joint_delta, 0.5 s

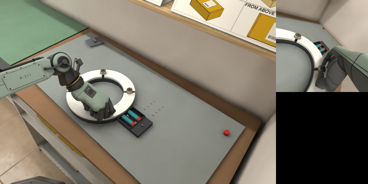R joints -3 -4 84 -37 -72 80, 482 -88 807, -1 0 -100, 37 -93 0, 15, tips 22 32 129, 23 80 130, 8 53 89, -14 48 79. Torso joints 825. Base. Camera 168 -549 1510, 53 45 -72, 68 -73 5

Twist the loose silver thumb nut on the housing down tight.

R595436562636719099499t500500500i499500500m500500500r500500500 B500500500
